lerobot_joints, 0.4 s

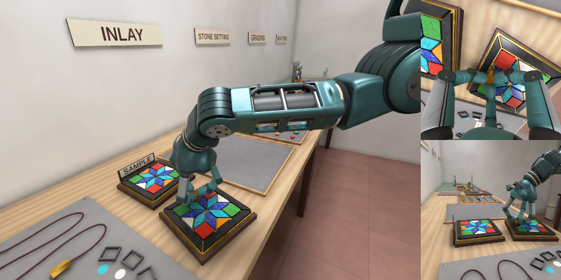R joints -53 0 88 -38 -59 -120, 355 245 38, 11 2 -99, -99 -8 -11, 13, tips 0 -15 137, 12 7 136, -13 7 136. Torso joints 811. Base. Camera 12 416 352, 76 -50 -41, -57 -82 -5
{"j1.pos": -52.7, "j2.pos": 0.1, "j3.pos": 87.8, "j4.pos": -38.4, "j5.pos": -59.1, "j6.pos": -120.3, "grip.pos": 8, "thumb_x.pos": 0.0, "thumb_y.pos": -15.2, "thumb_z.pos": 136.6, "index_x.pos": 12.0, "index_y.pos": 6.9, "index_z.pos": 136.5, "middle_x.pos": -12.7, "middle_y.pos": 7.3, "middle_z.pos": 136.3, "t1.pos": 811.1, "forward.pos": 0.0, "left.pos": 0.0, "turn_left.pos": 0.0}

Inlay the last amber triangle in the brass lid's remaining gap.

{"j1.pos": -52.8, "j2.pos": 0.0, "j3.pos": 87.2, "j4.pos": -38.1, "j5.pos": -57.4, "j6.pos": -121.5, "grip.pos": 0, "thumb_x.pos": 0.0, "thumb_y.pos": -8.3, "thumb_z.pos": 131.6, "index_x.pos": 3.0, "index_y.pos": -1.1, "index_z.pos": 128.5, "middle_x.pos": -3.7, "middle_y.pos": -0.7, "middle_z.pos": 127.6, "t1.pos": 811.1, "forward.pos": 0.0, "left.pos": 0.0, "turn_left.pos": 0.0}
